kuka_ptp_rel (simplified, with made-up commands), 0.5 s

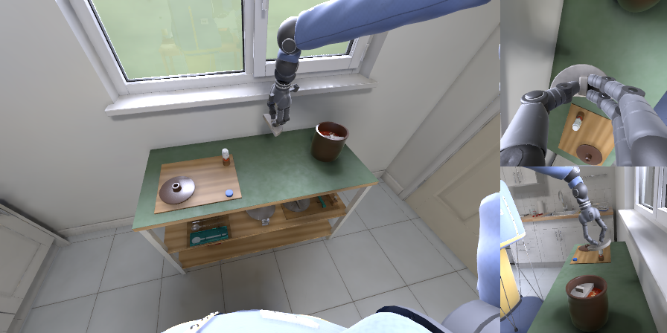R joints 120 28 -126 99 -58 9 -44, 881 -157 244, 26 2 -96, -89 -39 -25, 11, tips 0 -17 176, 15 16 177, -15 15 178. Torso joints 634. Camera 138 -8 710, 69 -3 -72, -4 -100 0

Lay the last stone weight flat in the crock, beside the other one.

PTP_REL {A1 -1.40, A2 6.69, A3 0.25, A4 -7.40, A5 -7.17, A6 4.73, A7 -42.96}
GRIP(0.0)
SET_torso({t1 1.2})
